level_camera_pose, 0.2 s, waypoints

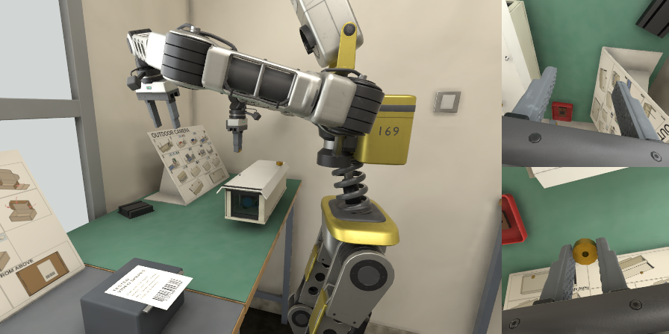R -50 172 1053, 0 100 0, -28 0 -96, 24. L -239 54 758, 14 95 28, -89 0 45, 60. Base. Camera 368, 0 23 97, 100 -2 0
R487543513500600500472500404024 L440514440514595528411500545060 B500500500

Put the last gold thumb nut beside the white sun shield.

R488543499500600500500500400017
